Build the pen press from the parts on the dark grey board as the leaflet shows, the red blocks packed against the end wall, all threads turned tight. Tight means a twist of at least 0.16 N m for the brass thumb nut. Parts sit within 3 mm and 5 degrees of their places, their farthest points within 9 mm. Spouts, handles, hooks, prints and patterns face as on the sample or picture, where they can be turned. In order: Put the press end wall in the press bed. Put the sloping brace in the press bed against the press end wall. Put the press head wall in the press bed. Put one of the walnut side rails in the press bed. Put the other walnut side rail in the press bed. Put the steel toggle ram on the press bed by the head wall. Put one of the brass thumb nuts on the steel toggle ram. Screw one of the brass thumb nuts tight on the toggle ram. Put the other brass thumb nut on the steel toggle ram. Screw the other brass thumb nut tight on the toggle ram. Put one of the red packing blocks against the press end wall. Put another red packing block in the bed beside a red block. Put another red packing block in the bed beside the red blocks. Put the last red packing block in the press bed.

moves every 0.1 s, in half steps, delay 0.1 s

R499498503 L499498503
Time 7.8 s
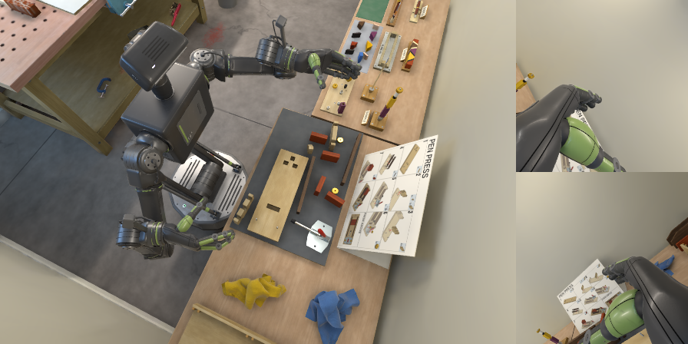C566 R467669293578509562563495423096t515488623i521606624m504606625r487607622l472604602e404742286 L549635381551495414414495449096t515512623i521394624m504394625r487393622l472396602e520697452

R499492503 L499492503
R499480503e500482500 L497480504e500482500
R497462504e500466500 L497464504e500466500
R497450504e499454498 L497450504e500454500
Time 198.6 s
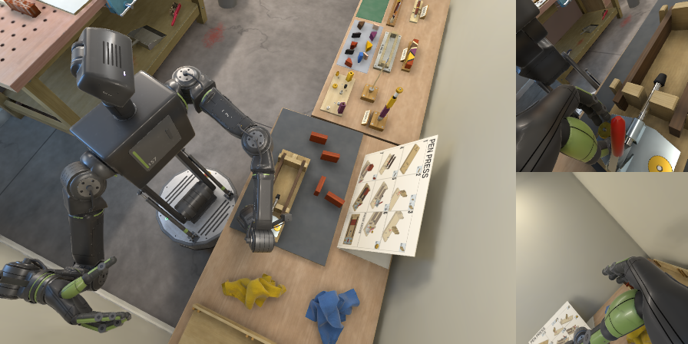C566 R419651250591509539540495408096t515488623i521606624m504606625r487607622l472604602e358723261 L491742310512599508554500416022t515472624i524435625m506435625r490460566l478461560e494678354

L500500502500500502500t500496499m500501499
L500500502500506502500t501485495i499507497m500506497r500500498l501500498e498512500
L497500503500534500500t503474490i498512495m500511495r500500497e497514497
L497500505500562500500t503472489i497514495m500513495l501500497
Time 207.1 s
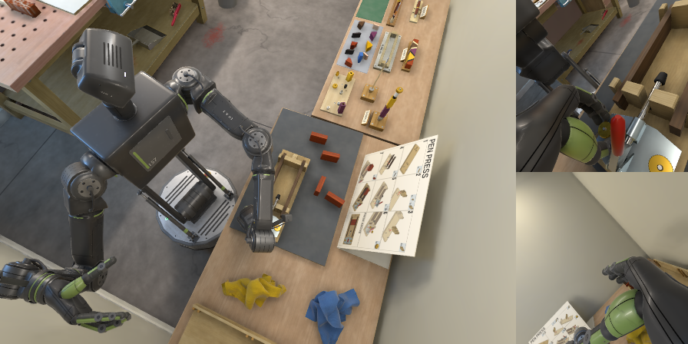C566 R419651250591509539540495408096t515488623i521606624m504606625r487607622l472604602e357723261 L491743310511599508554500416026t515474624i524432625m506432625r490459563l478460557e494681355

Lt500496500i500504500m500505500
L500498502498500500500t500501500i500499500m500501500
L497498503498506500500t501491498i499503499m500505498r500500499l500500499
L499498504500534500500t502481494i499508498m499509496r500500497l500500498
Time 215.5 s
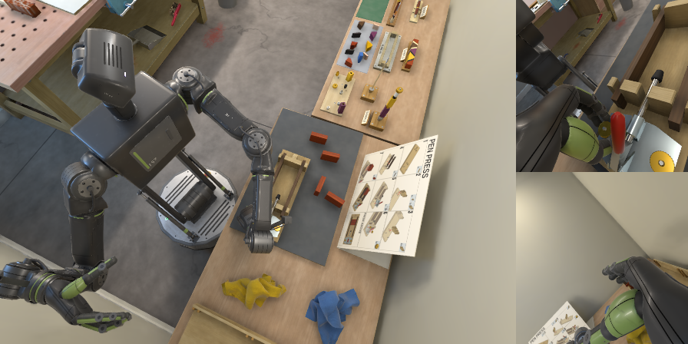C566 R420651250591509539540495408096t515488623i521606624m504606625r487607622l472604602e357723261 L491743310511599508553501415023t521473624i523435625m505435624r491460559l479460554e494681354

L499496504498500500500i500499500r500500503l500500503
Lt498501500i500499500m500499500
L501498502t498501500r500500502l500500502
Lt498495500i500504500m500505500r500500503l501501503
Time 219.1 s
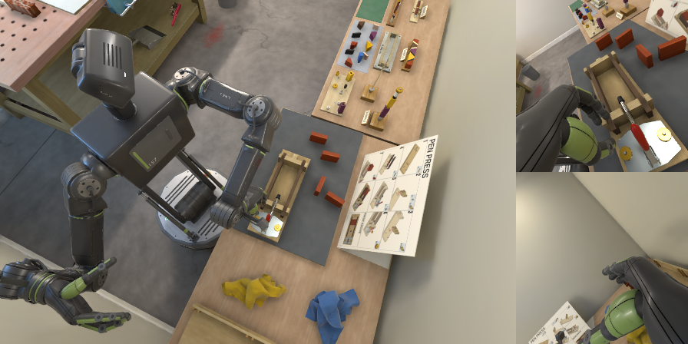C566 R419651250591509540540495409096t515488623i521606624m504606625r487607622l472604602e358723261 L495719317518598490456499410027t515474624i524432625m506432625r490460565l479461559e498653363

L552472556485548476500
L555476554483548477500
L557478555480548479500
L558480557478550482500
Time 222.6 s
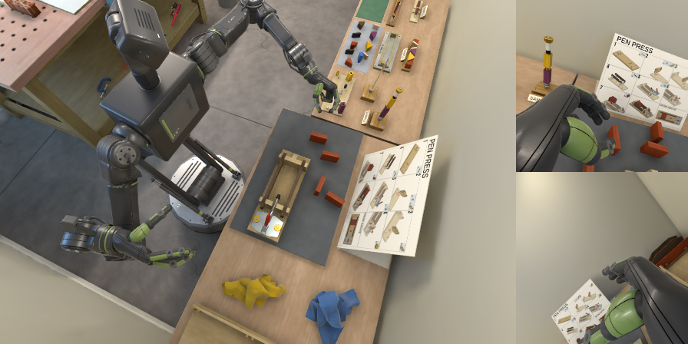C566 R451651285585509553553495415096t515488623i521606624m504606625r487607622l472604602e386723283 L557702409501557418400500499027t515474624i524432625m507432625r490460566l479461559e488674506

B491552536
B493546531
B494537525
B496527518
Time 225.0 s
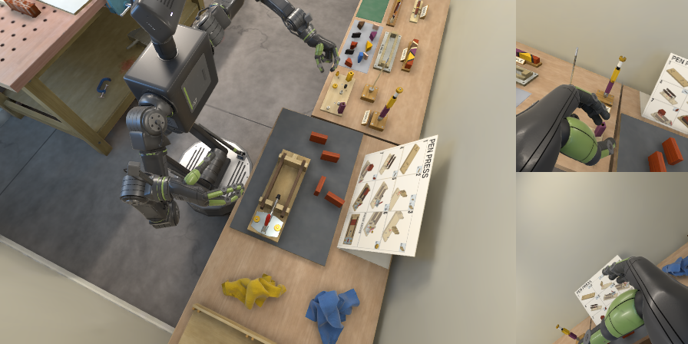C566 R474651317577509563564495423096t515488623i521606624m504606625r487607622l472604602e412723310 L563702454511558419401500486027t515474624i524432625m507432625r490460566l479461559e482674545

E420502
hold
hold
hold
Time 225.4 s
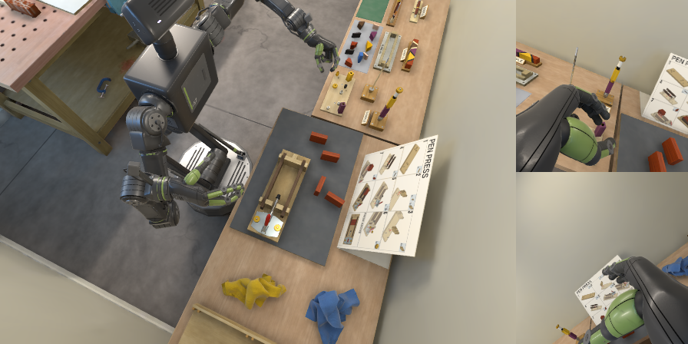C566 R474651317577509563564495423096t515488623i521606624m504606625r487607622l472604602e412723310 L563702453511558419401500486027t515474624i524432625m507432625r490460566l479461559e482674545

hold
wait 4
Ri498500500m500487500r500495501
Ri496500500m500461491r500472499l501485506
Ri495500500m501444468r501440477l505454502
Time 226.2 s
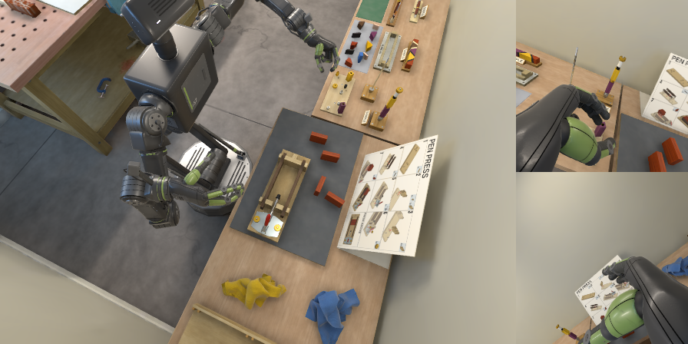C566 R474651317577509563564495423096t515488623i521606624m504603625r487606622l472604602e412723310 L563702453511558419401500486027t515474624i524432625m507432625r490460566l479461559e482674545

Rm502455454r502443452l507437477
Ri498500500m502479461r505468448l506454454
Rm501495480r502494469l504484459
Rr500500490l500500480
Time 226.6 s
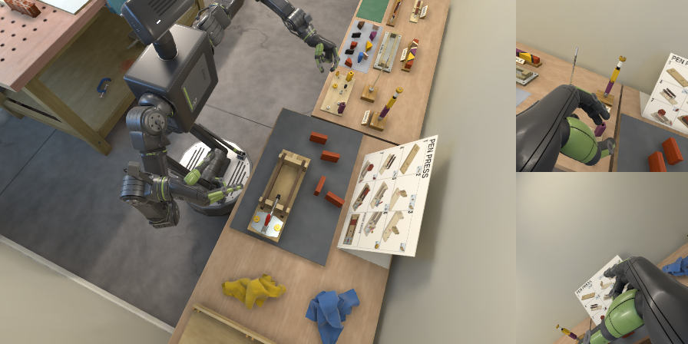C566 R474651317577509563564495423071t515488623i516604624m506544581r490540577l478539582e412723310 L563702454511558419401500486027t515474624i524432625m507432625r490460566l479461559e482674545

Rr500500498l500502495
R508504505t500505501i500496501r500500499l501500497
R533520515498498501500r500500499
R555538525498496504500t500507501i500495501
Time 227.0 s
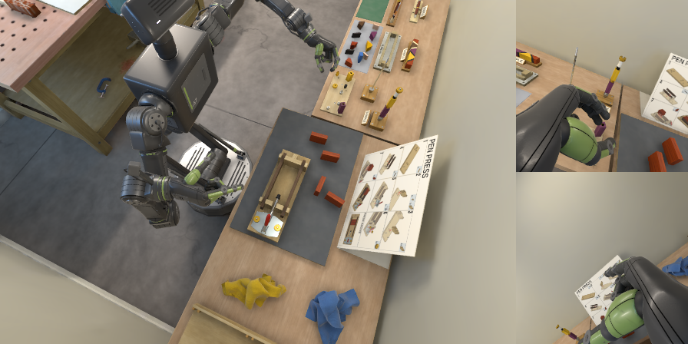C566 R475651318577509563564495423070t515489623i515604624m506544575r490540567l478539561e412724310 L563702453511558419401500486027t515474624i524432625m507432625r490460566l479461559e482674545

R571554532497492507500t500507502i500492502m500500499r500500499
R576562533494490509500t500502500i500497500
R576564533492486510500t500505501i500494501e521524527
R575562532490484511500t500511501i500489501m500500497r500500497l500500498e524516520
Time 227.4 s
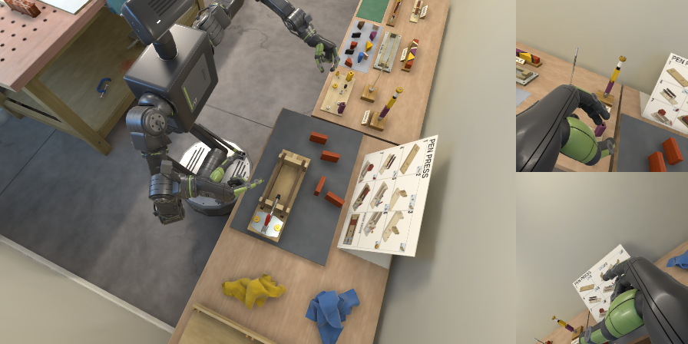C566 R489662324573514567568495427058t515497625i516596626m506544574r490540566l479539560e415729316 L563702454511558419401500486027t515474624i524432625m507432625r490460566l479461559e482674545

R578564532489484513500t500498499i500502499m500500501r500500501l500501500e524510516
R575564532489484513500r500500501l500500501e524506513
R575564532488484512500m500500502
R575566532487484510500
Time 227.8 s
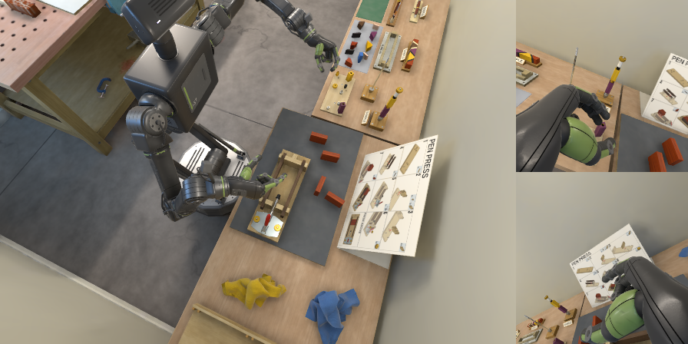C566 R506676332562526574577496437056t515498625i515595625m506544574r490540566l479539559e420732320 L563702454511558419401500486027t515474624i524432625m507432625r490460566l479461559e482674545

R575564532487484510500
R575564532487484510500
R575564532486486511500e545496517
R575566532486486511500e549496519
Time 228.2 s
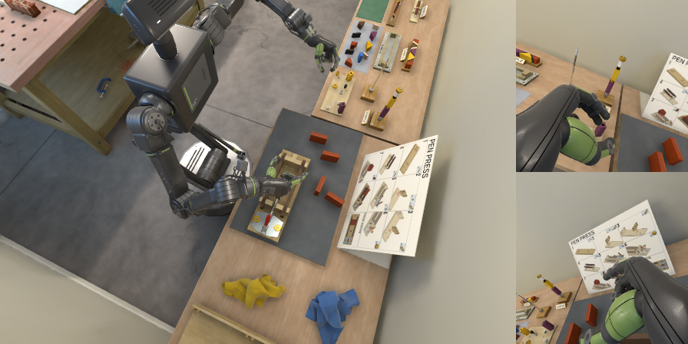C566 R522691340549538579585497448060t515496624i515598625m506544574r490540566l479539560e427732322 L564702454511558419401500486027t515474624i524432625m507432625r490460566l479461559e482674545

R575566532486484508500e549492519
R574564533486484508500e551488518
R575562534486484508500
R572564534485486507500
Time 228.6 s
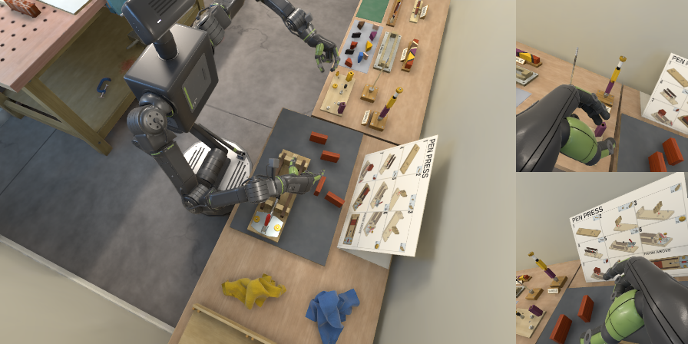C566 R539706349536549579591499460060t515496624i515598625m506544574r490540566l479539560e438730326 L564702454511558419401500486027t515474624i524432625m507432625r490460566l479461559e482673545

R572564534485486507500
R570564535487488506500
R567562537490492503500
R555556537494494501500
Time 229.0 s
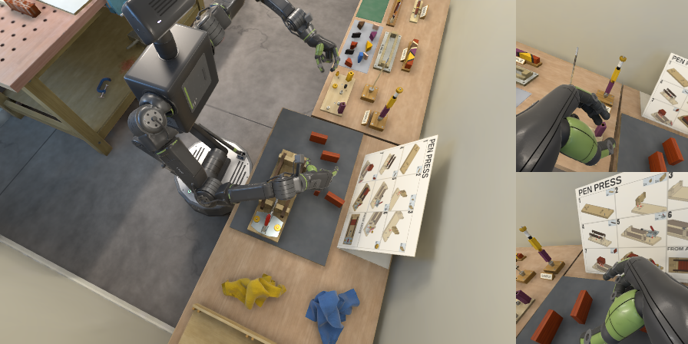C566 R554721357523559577596500471060t515496624i515598625m506544574r490540566l479539560e450726331 L564702454511558419401500486027t515474624i524432625m507432625r490460566l479461559e482674545

R540544532e525486515
R523530523e512488500
Re503496498
R500500500500502500500
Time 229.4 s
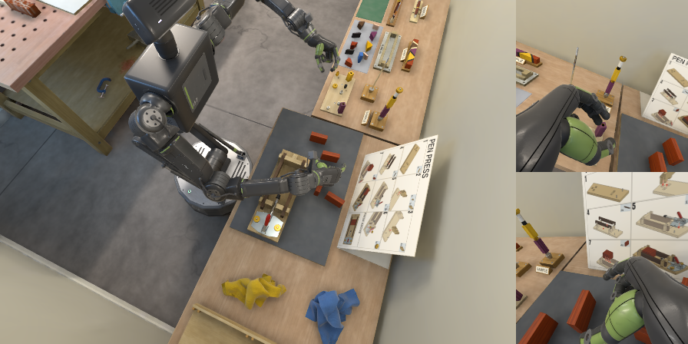C566 R564732365520562576597500475060t515496624i515598625m506544574r490540566l479539560e456723335 L564702454511558419401500486027t515474624i524432625m507432625r490460566l479461559e482674545

hold
hold
hold
hold
R496494498
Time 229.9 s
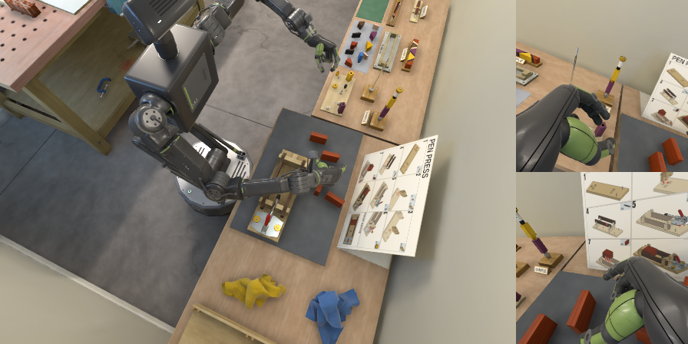C566 R564732365521562576596500474060t515496624i515598625m506544574r490540566l479539560e456723335 L564702454511558419401500486027t515474624i524432625m507432625r490460566l479461559e482674545

hold
R496496498
hold
hold
R501510518e503498501
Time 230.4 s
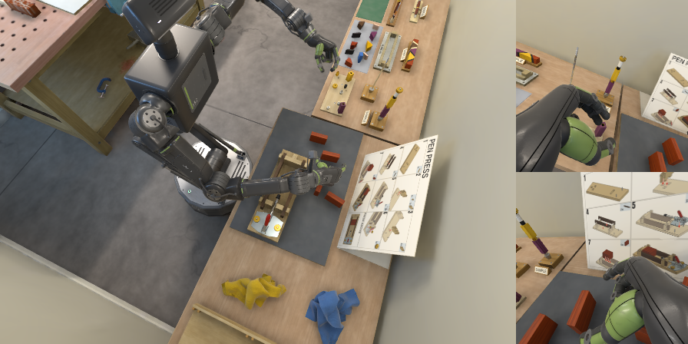C566 R564731365521562576596500474060t515496624i515598625m506544574r490540566l479539560e456723335 L564702454511558419401500486027t515474624i524432625m507432625r490460566l479461559e482674545

R507524535500498500500e504498502
R510530543e508494502
R511530542e509496506
R509524534e509494506
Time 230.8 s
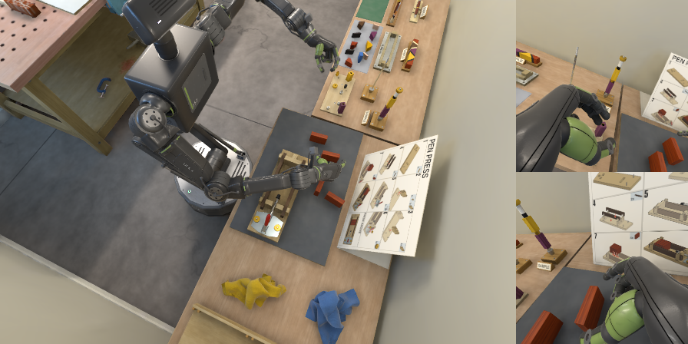C566 R566737373520562576597500475060t515496624i515598625m506544574r490540566l479539560e457722335 L564702454511558419401500486027t515474624i524432625m507432625r490460566l479461559e482674545

R505518527e507494503
R501506513e504494500
hold
hold
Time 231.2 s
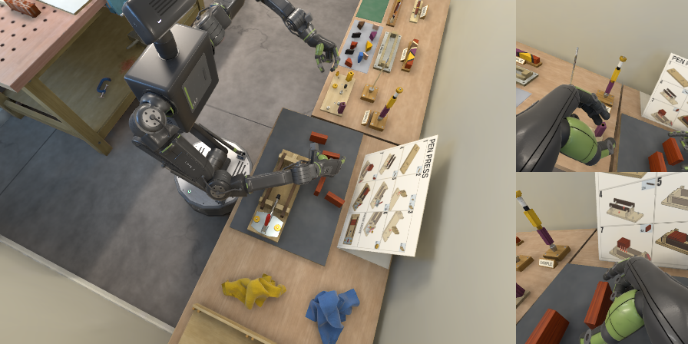C566 R567740378520562576597500475060t515496624i515598625m506544574r490540566l479539560e458721336 L564702454511558419401500486027t515474624i524432625m507432625r490460566l479461559e482674545

R497498499
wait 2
Rt500506500i500492500
hold
Rt500506500i500493500
Rt499506500i499493500
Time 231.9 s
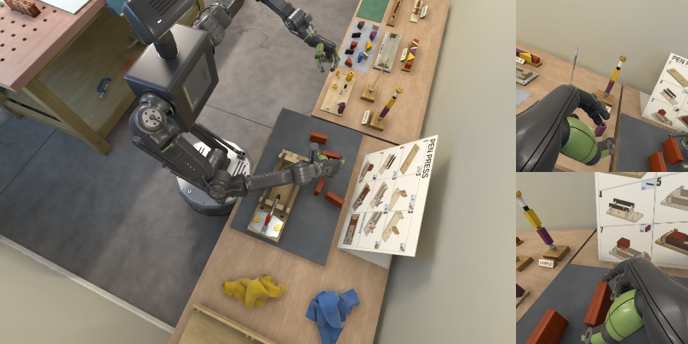C566 R567740378520562576597500475051t516501624i516590625m506544574r490540566l479539560e458721336 L564702454511558419401500486027t515474624i524432625m507432625r490460566l479461559e482674545

Rt499506500i499493500
Rt500506500i500493500
Ri500495501
Rt501510500i501490500m500500498r500500498l500500498
Rt501516500i502485499m500500497r500500497l501500497
Ri502484499m500500497
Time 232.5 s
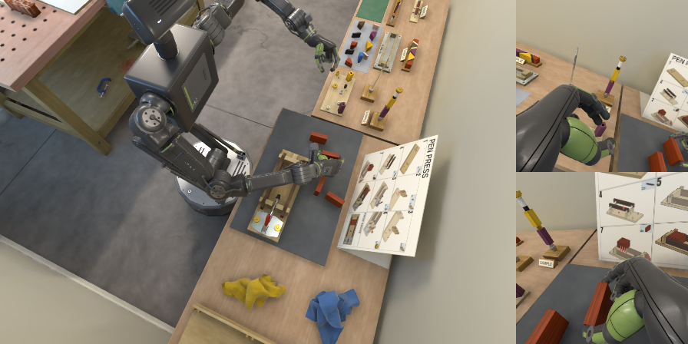C566 R567740378520562576597500475045t515505624i515586625m506544574r490540566l479539559e458721336 L564702454511558419401500486027t515474624i524432625m507432625r490460566l479461559e482674545

Rt501517500i501484499m500500497r500500497l501501497
Rm500500497r500500497
Rm500500497r500500497l500500498
Rm500500497r500500497l500500498
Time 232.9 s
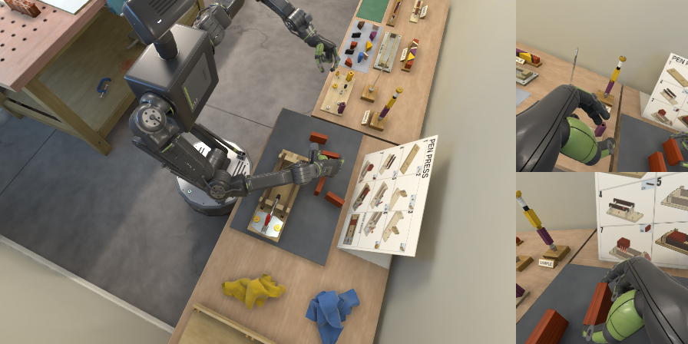C566 R567740378520562576597500475044t515505624i515585625m506544570r490540562l479540556e458721336 L564702454511558419401500486027t515474624i524432625m507432625r490460566l479461559e482674545

hold
Rm500500497r500501497l500501498
R497484499
R495462499m500500497l500501498
R485440495m500501498r499501499
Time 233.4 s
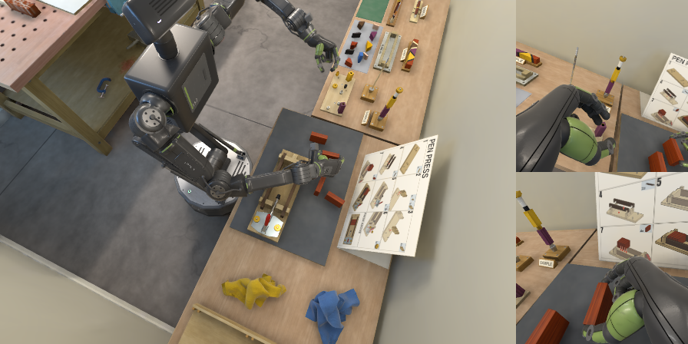C566 R567740378520562576597500475044t515505624i515585625m506544566r491540558l479540553e458721335 L564702454511558419401500486027t515474624i524432625m507432625r490460566l479461559e482674545

R469424491500502500500
R448424484500506500500
R428436478502508499500m500500499r500501499l500501499
R416456474502508499500e440516455
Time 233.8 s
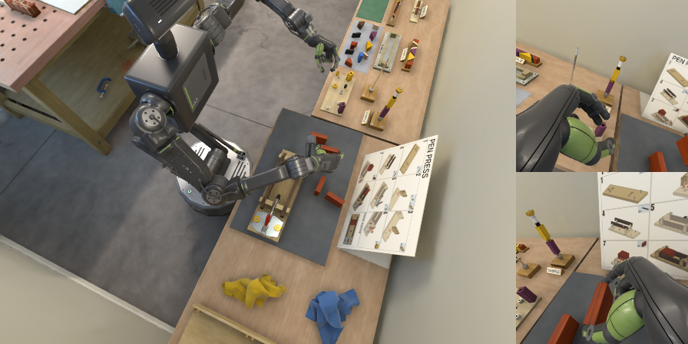C566 R561725376522562575596500472044t515505624i515585625m506545563r490541557l478541551e455719328 L564702454511558419401500486027t515474624i524432625m507432625r490460566l479461559e482674545

R408474472500506500500e431518460
R405488471500506500500
R405494471500506500500
R411506472501506502500
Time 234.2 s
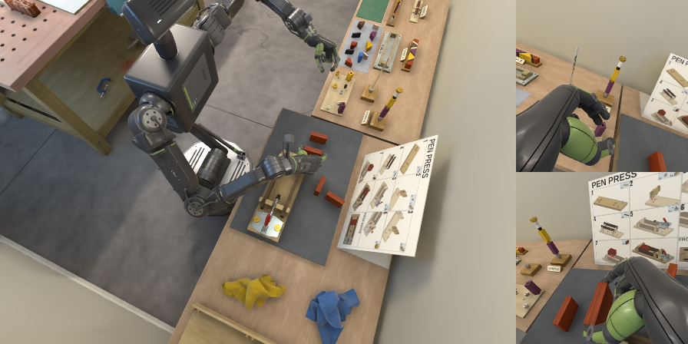C566 R543718369528562574594499466044t515505624i515585625m506545563r490542556l478542551e439722319 L564702454511558419401500486027t515474624i524432625m507432625r490460566l479461559e482673545

R422514475
R442522481500502500500
R465526488
R482524494
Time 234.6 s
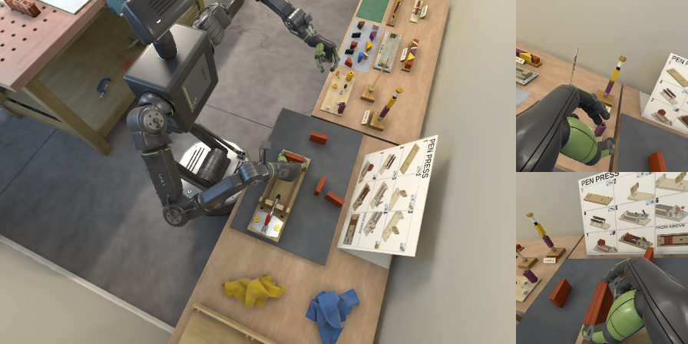C566 R527721364530562573592499462044t515505624i515585625m506545563r490542556l478542551e423723312 L563702454511558419401500486027t515474624i524432625m507432625r490460566l479461559e482673545

hold
hold
hold
R505502497506500513500
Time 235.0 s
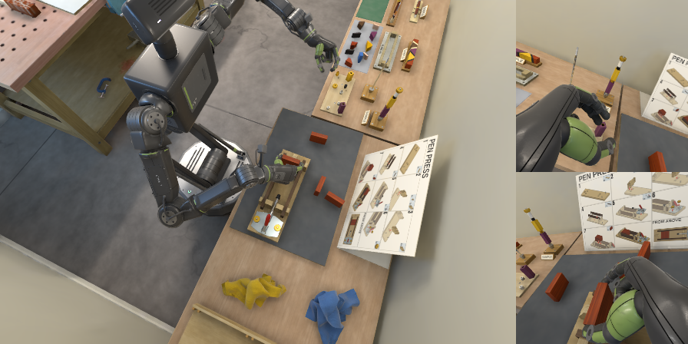C566 R525725363530562573592499462044t515505624i515585625m506545563r490542556l478542551e419724312 L564702454511558419401500486027t515474624i524432625m507432625r490460566l479461559e482673545

R513504494509502523500
R511508495507502515500
R502512496
R502508496
